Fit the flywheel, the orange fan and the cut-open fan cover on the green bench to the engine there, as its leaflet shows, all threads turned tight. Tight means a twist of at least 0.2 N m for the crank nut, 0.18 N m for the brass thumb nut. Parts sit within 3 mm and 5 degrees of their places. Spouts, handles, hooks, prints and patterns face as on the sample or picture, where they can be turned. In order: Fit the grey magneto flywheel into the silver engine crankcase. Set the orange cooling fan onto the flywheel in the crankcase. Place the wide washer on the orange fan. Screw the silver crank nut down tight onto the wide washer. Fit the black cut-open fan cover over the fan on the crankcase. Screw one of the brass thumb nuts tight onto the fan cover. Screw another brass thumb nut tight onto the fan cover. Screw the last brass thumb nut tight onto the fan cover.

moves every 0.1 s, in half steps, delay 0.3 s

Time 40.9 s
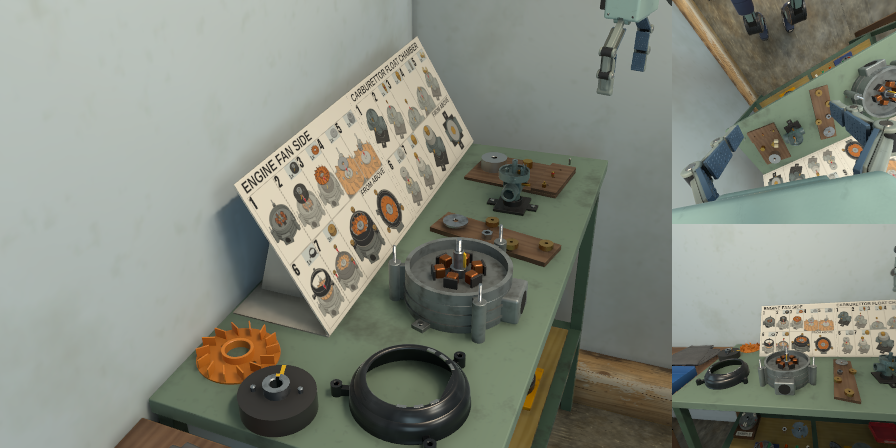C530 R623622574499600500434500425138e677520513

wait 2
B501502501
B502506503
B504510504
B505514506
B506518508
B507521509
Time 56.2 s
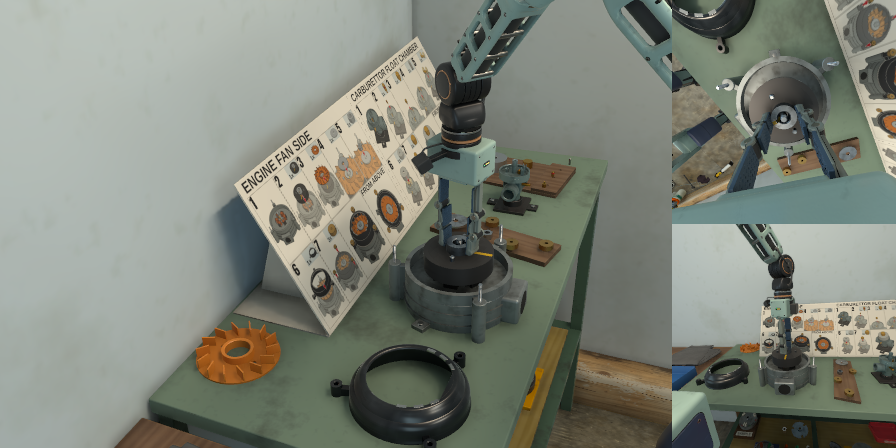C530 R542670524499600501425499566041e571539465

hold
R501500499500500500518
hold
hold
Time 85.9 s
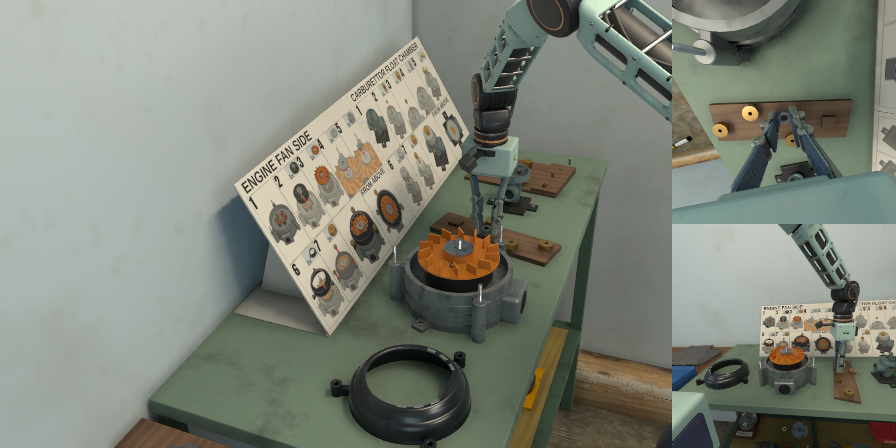C530 R563689571500600501409499541019e576564506

R485430467499466499500
R484434463499466499500
R480440456499466499500
R477448450499466499500
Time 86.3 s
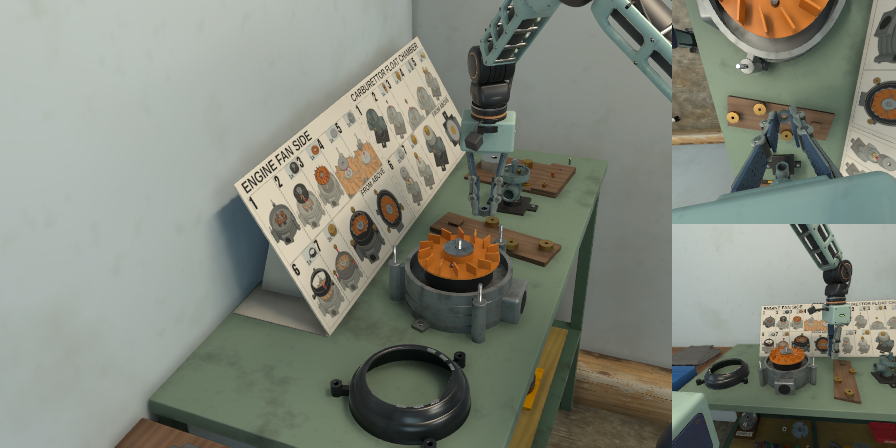C530 R560672564499600502401499516019e580549496

R475458441497466500500
R472468436499466501500
R468480431500466500500
R468488428499466499500
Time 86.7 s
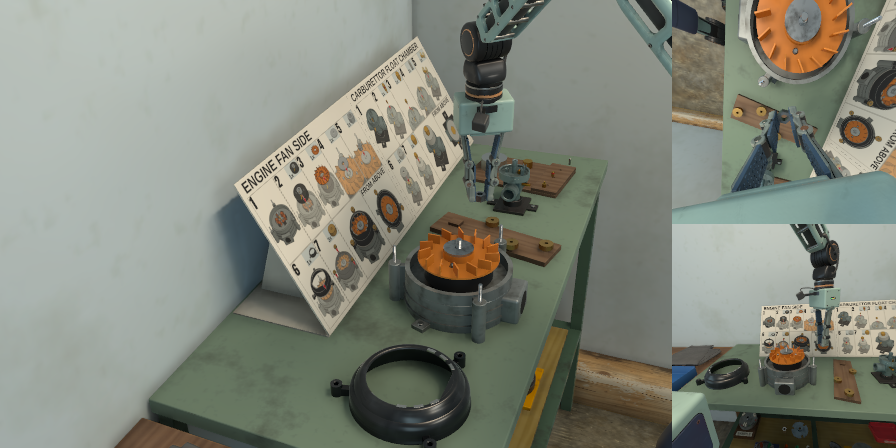C530 R556661555500600501400500493019e582542488

R468496428499466499500
R468502428500466500500
R469506430500470500500
R469512436499476501500
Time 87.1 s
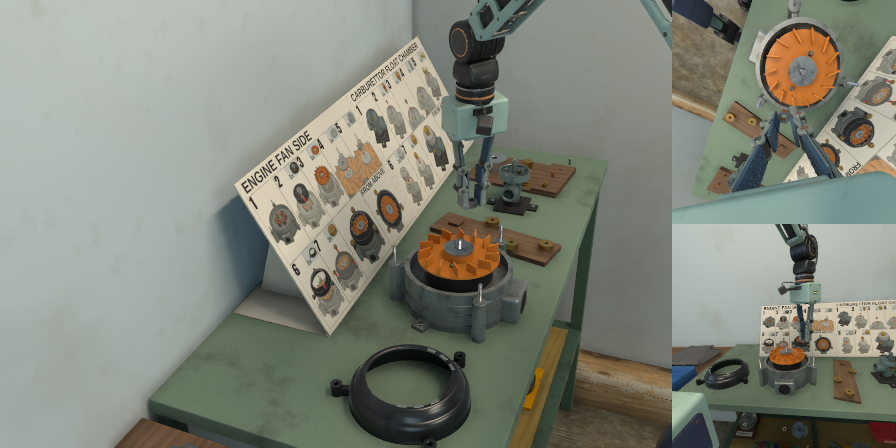C530 R548658537500600501406500465019e585534477

R481520457497484500500
R492526483499486499500
R499518496499456501500
R500506500499422501500
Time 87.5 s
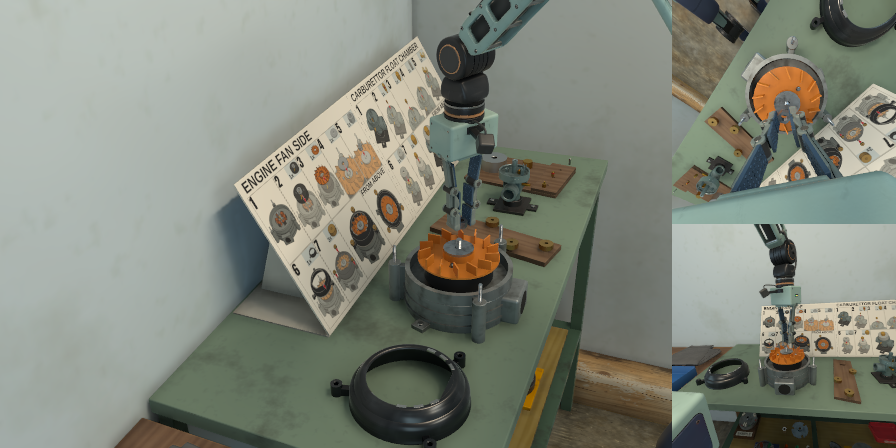C530 R543660525499600501414500449019e585532473

R501498501500404500500
R500500500500402500500
R499500501500400500500
R500500500500400500500e515498513
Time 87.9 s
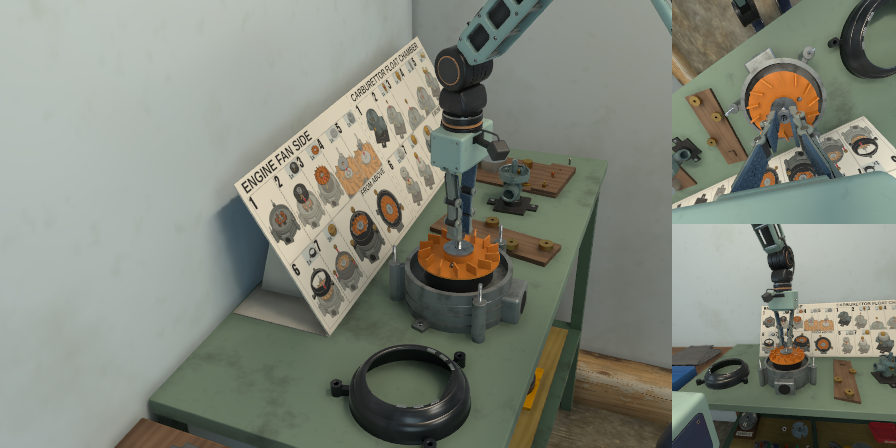C530 R543663524499600500442500419019e585533475

R500500500500400500500
R500500500500400500500
R501500501500400500500
R500500500500400500500
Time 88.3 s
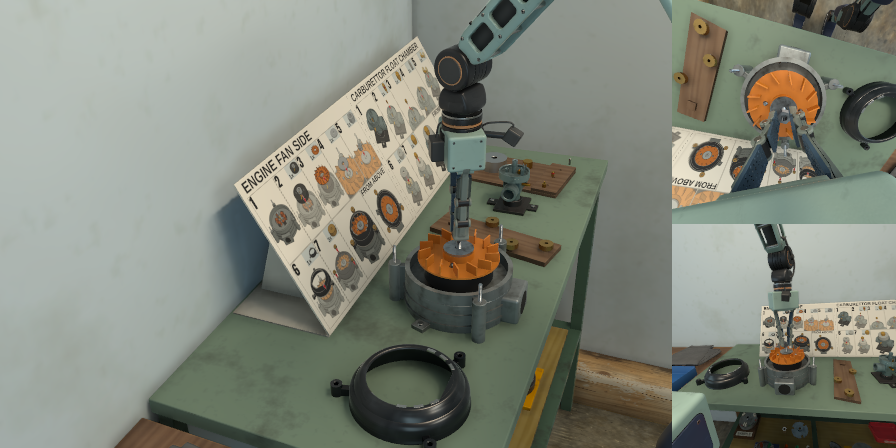C530 R542663524499600500513500401019e589533479

R500500500500400500500
R500500500500400500500
R500500500500400500500
R500500500501398501500
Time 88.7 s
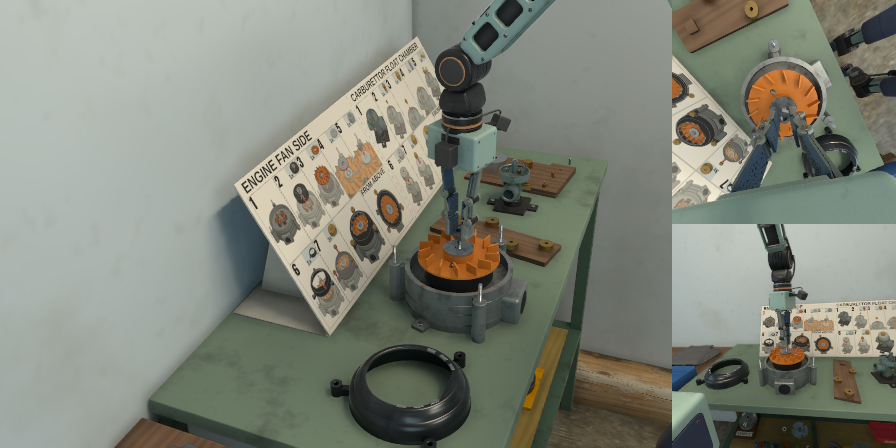C530 R542663524500600500583501445019e594533485

R499498501501400501500
R500498500500400500500
R500500500500400500500
R500500500500406500500
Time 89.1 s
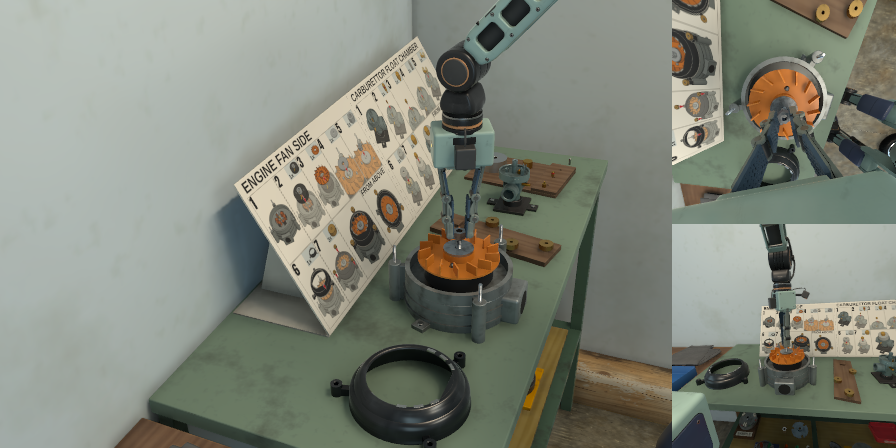C530 R542663524499600501600501508019e597533488

R500500500500444500500
R500500500500480500500
hold
hold
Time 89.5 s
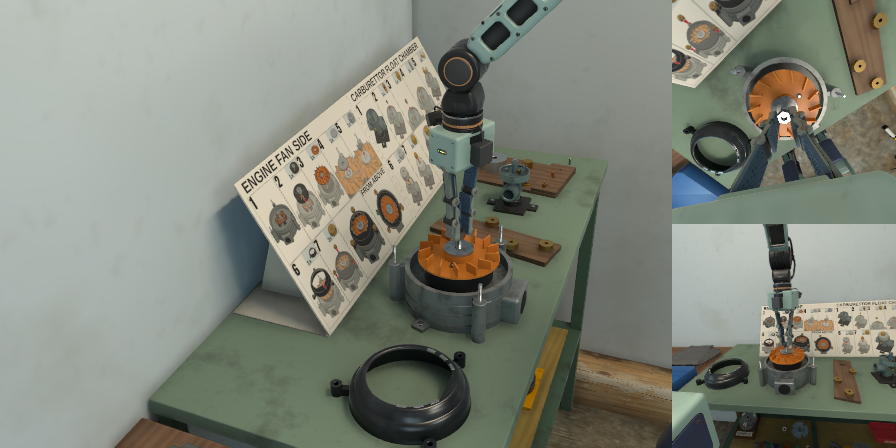C530 R543663524499600501570500571019e603535493

hold
R499502501
R499506501499500499500
R500508500
R500510500
R500510500
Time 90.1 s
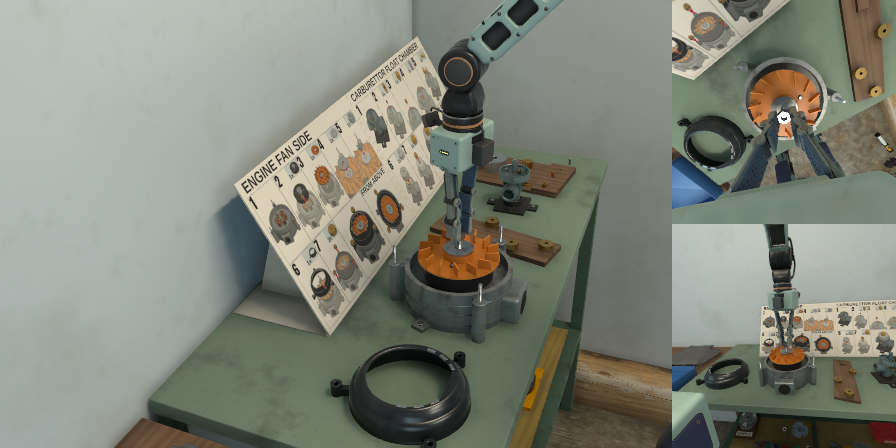C530 R542663524499600500569500572019e602536494

R500510500
R500510500
R500510500
R500510500
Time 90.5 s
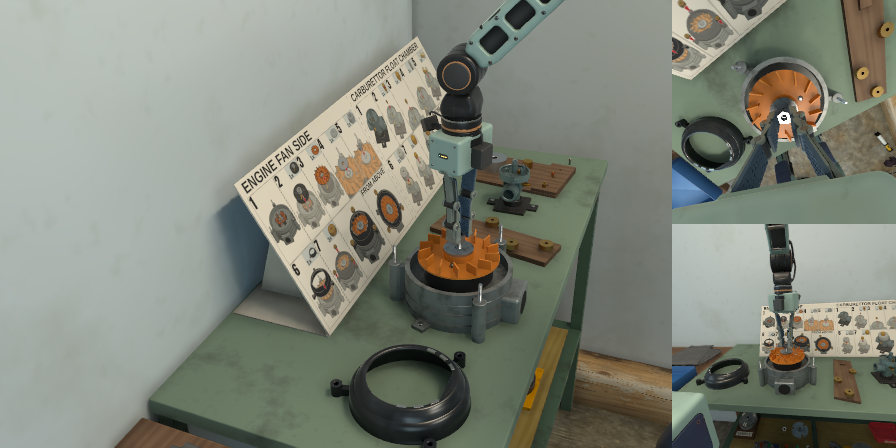C530 R542665524500600500569500572019e602536495

R499510499
R500500500
hold
hold
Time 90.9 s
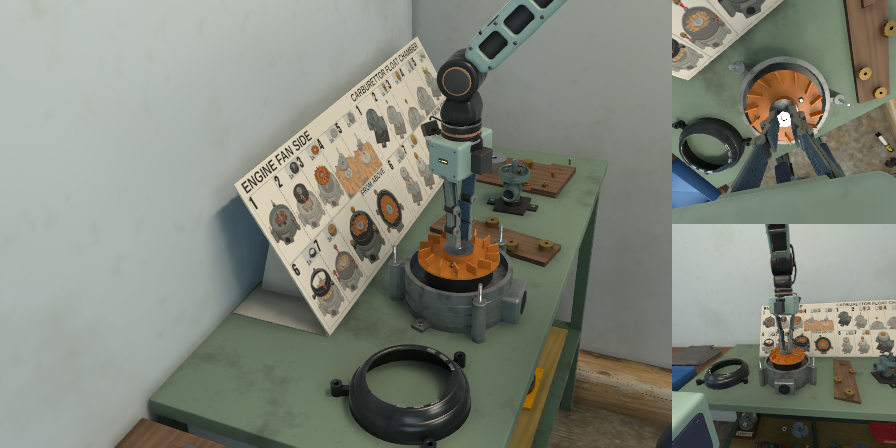C530 R542667524500600500569500572019e601537496

hold
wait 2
R499500499503544500500
R499502499503588500500
R500502500503602500500
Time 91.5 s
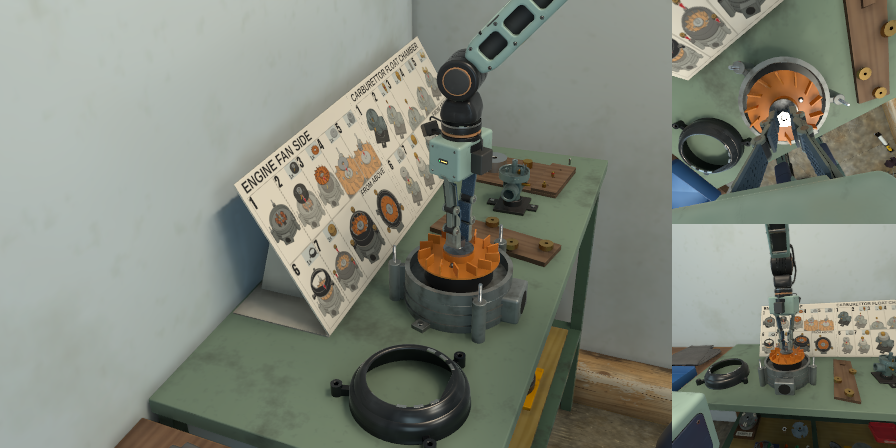C530 R542667524500600500569500573019e601537496

R500502500503606500500
R500502500503606500500
R499502499503606500500
R499502499500606500500
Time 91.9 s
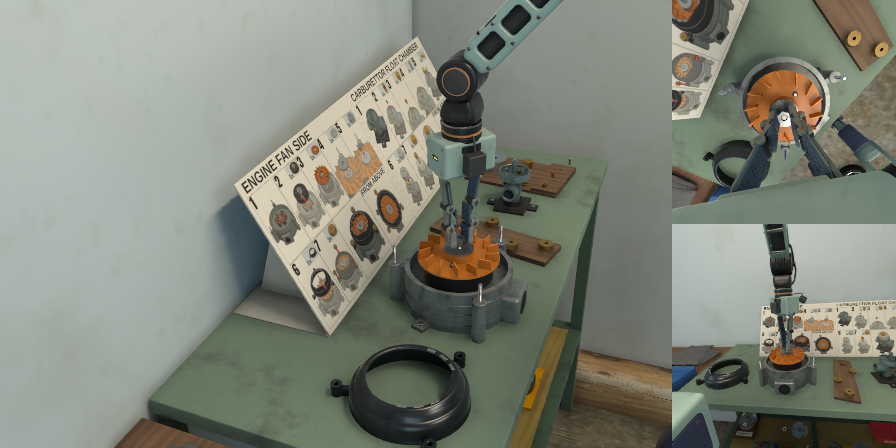C530 R543667524499600500598501520019e597536491

R499502499500606500500
R499502499500606500500
R499502499501604501500
R499502499501606501500
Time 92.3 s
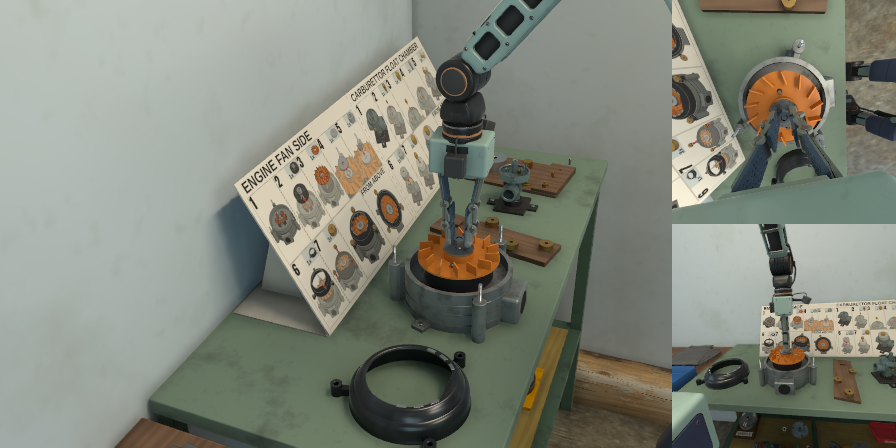C530 R543667524499600500588501453019e593535487

R499502499500606500500
R499502499500604500500
R499502499501604501500
R499502499501606501500
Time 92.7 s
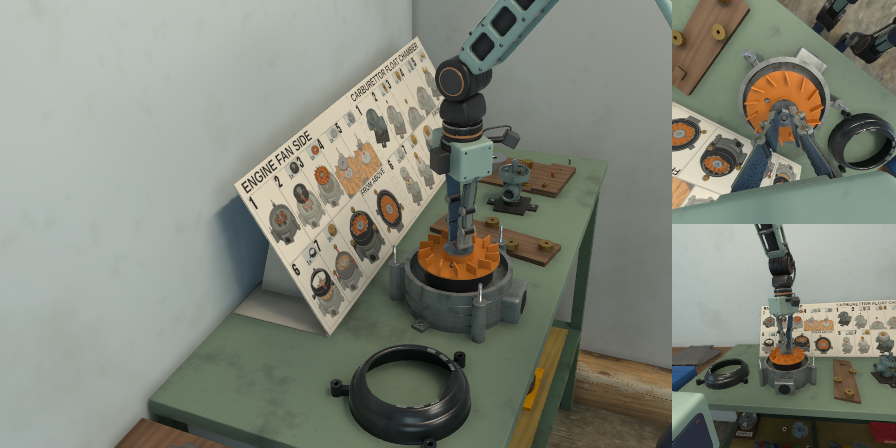C530 R543667524499600501528501404019e588534482

R499502499501606501500
R499502499501604501500
R499502499501604501500
R499502499501606501500e471506470
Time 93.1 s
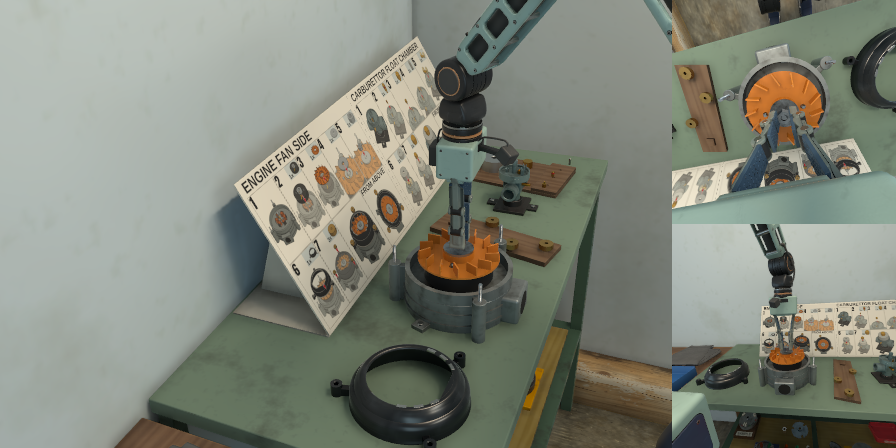C530 R543667524500600501443500418019e582535476

R499502499501606501500
R499502499501604501500
R499502499501604501500
R499502499501604501500
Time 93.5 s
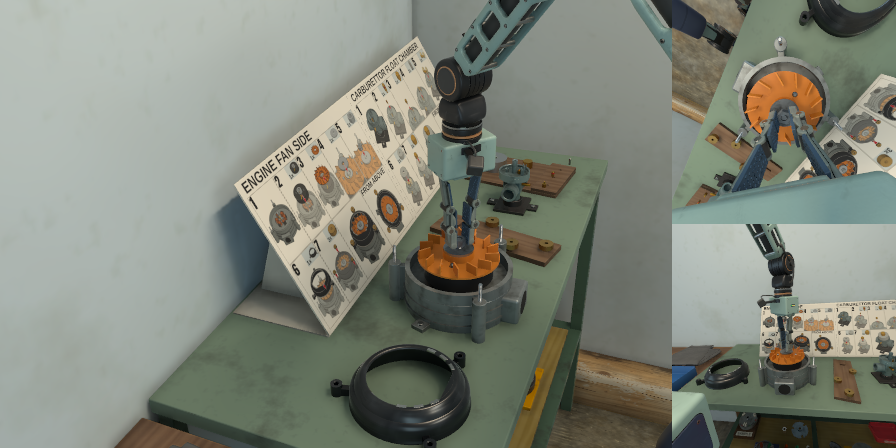C530 R543667524499600501404500473019e578536472

R499502499501606501500
R499502499501604501500
R499502499501604501500
R499502499501606501500
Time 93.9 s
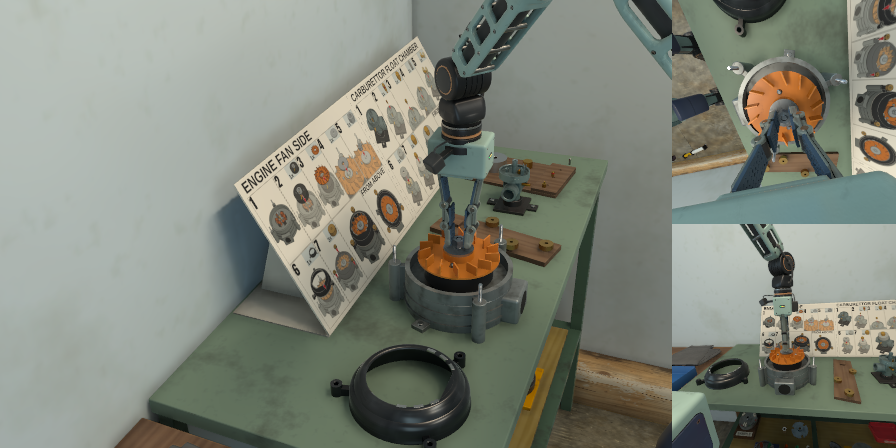C530 R542667524499600500413499550019e573538466

R499502499501606501500
R500502500501606501500
R500502500503606500500
R500502500503606500500
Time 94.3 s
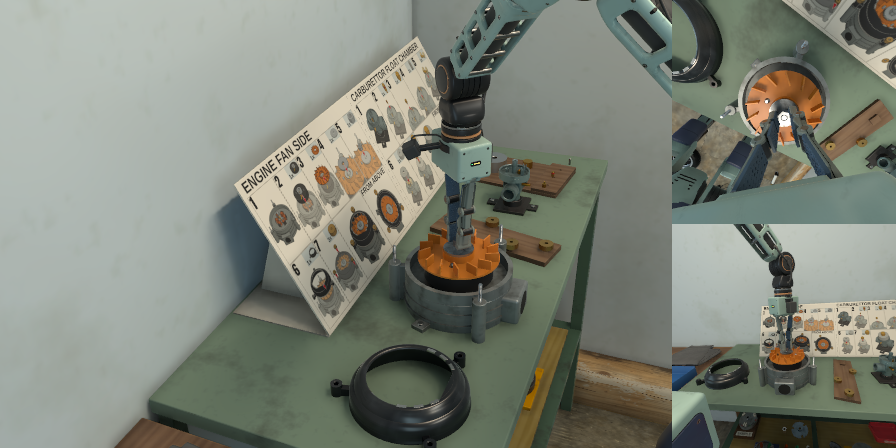C530 R542667524499600500474499597019e567541461

R500502500501604501500
R500502500503604500500
R499502499501598499500e471532470
R499502499500562500500
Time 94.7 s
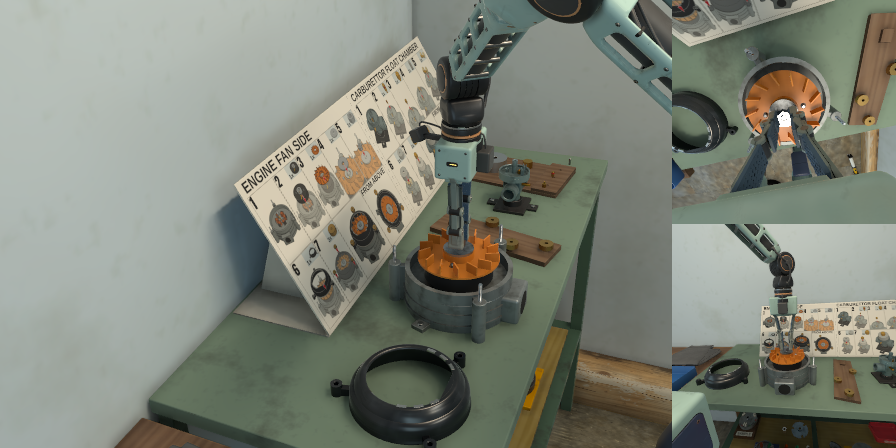C530 R542667524499600501559500581019e560547455

R499502499500522500500
hold
hold
R500502497500498500510
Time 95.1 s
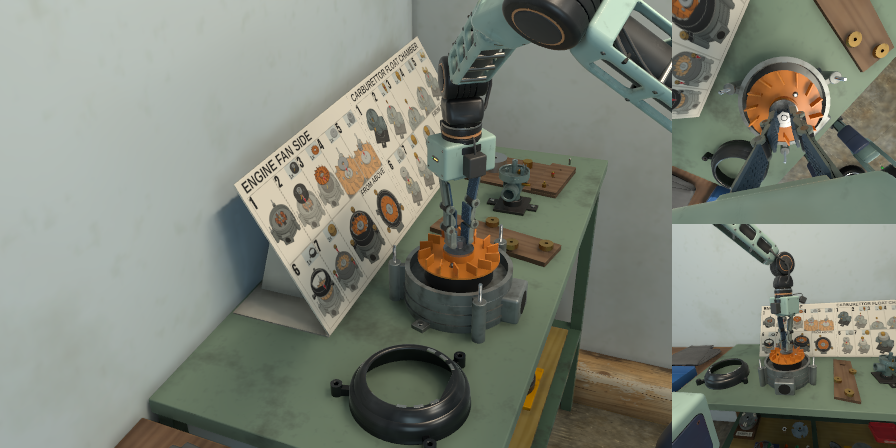C530 R542667525499600501593501537019e556551451

R500500497500490500500
R500500497501452499500
R501500501501412499500
R501500501500394500500
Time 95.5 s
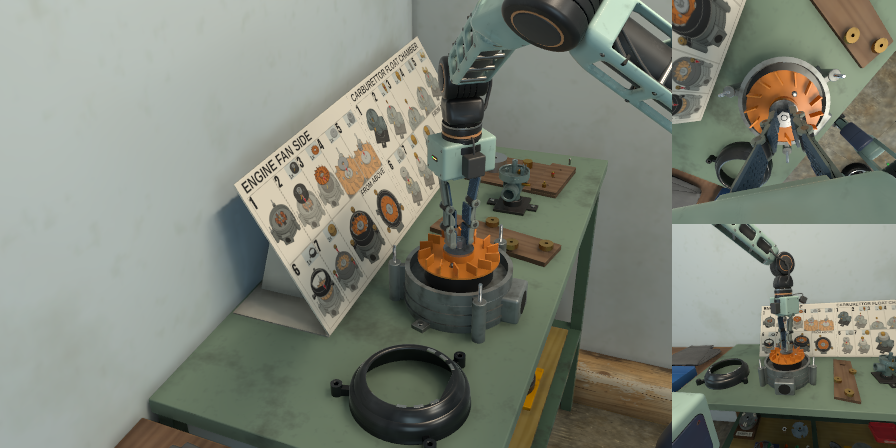C530 R542667524499600501593501536021e556551451

R501500501500388500500
R501498499500388500500
R500498500500388500500
R500500500499388499500
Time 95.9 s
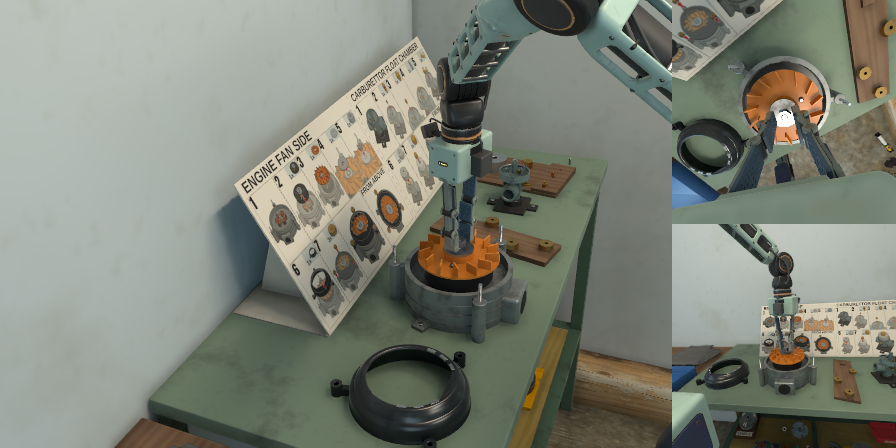C530 R542667524499600501553499585029e562545456

R500500500499390499500
R500500500500390500500
R500500500500388500500e524486522
R500500500500390500500
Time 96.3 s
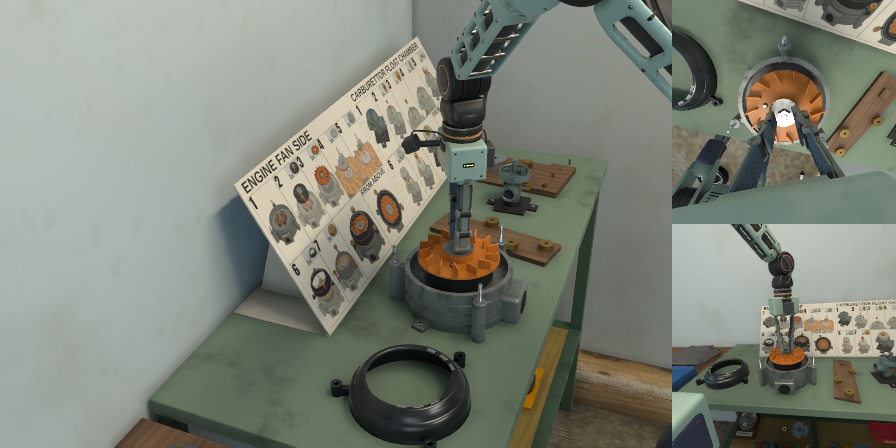C530 R542667524499600501481499598029e567541461

R500500500500388500500
R500500500500390500500
R500500500500388500500
R500500500500388500500
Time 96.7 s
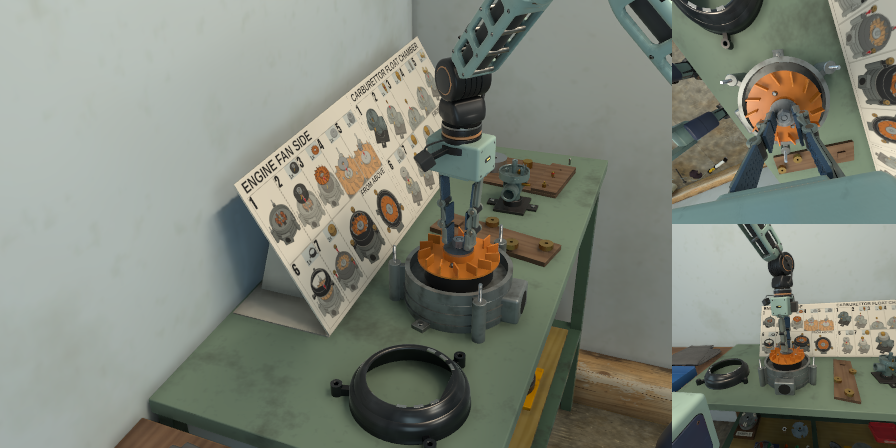C530 R542667524499600501415499552029e572538466

R501498501500388500500
R500500500500390497500
R499500499500390497500
R500500500500390500500
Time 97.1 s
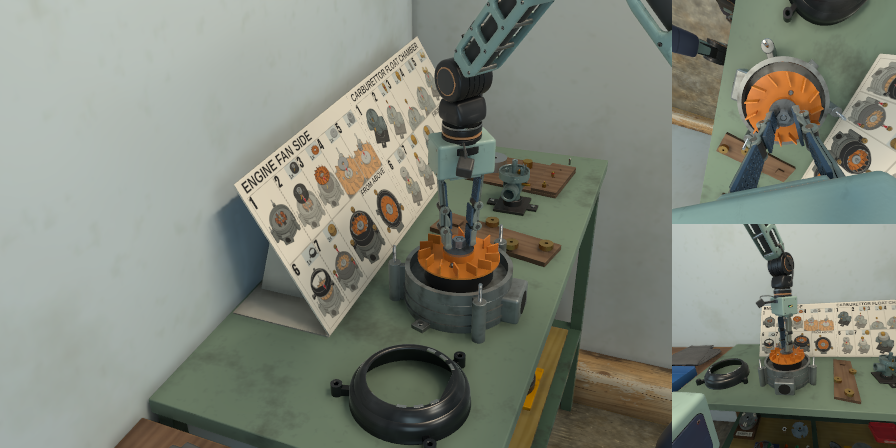C530 R542667524499600501407499462029e580535473

R501500501500388500500
R500500500500388500500
R499500499499390499500
R500500500499390499500
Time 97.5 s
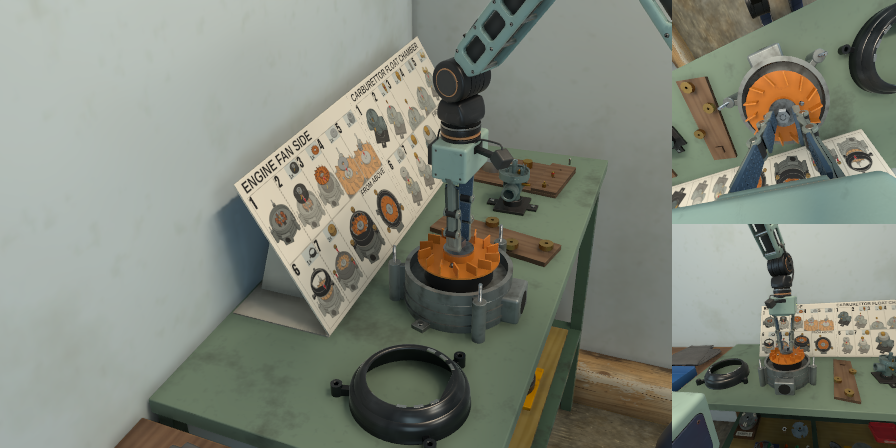C530 R542667524499600501456501410029e584535477

R500500500500388500500
R500500500500390500500
R500500500500390500500
R500502500500390500500
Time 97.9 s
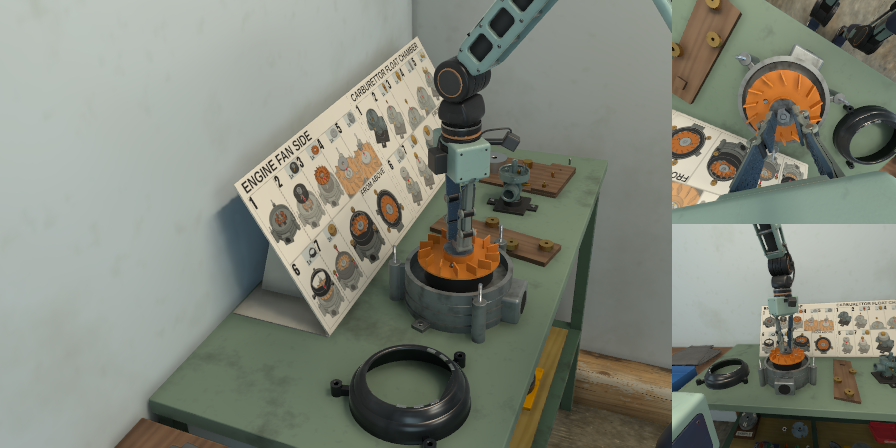C530 R542667524500600501538501408029e589535483

R501502499500388500500
R501500499500388500500e519504520
R500500500500396500500
R500500500501434499500
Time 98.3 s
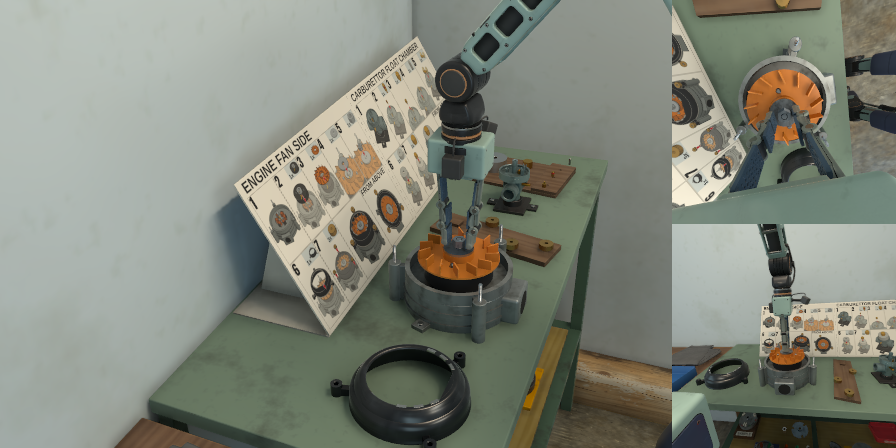C530 R542667524499600501594501465029e594535488

hold
hold
hold
R500500500499500501471
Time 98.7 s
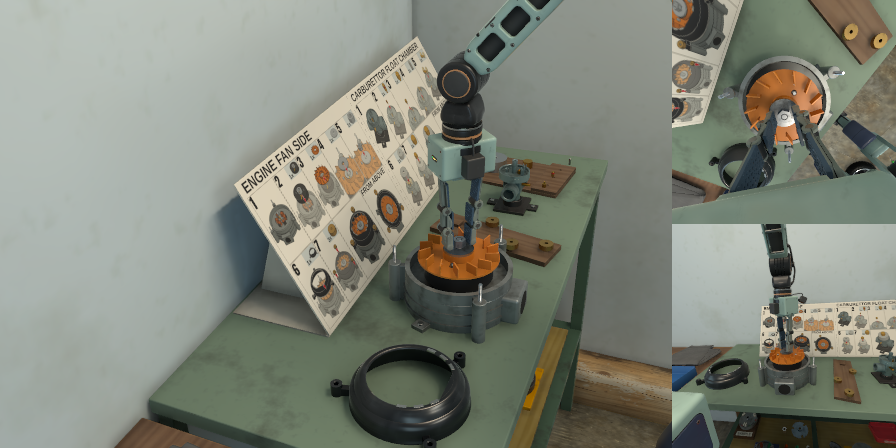C530 R543667524499600501594500534029e598536492

hold
hold
hold
hold
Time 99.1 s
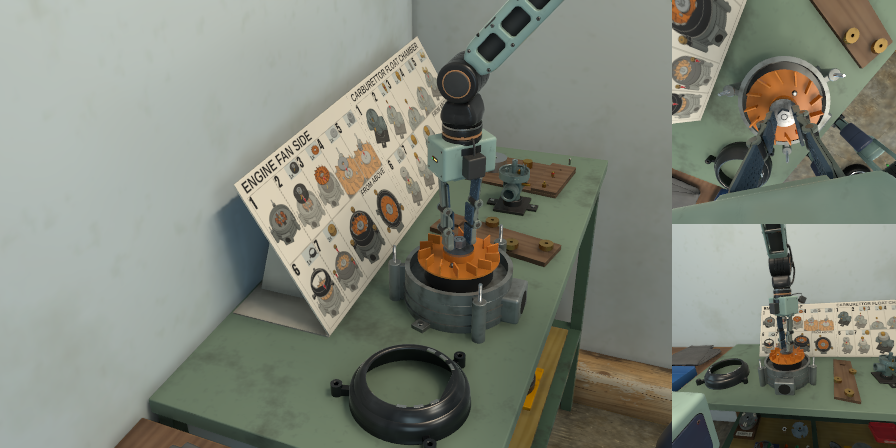C530 R543667524499600501593500536028e598536492

hold
R500500500500508500500
R500500500500548500500
R499500499500588500500
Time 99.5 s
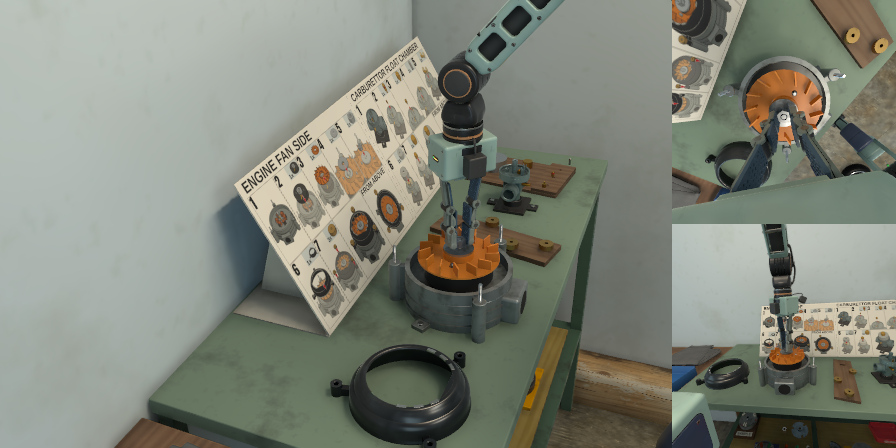C530 R543667524499600501593501536019e598536492

R499500499500608500500
R500500500500610500500
R500500500500610500500
R500500500500610500500
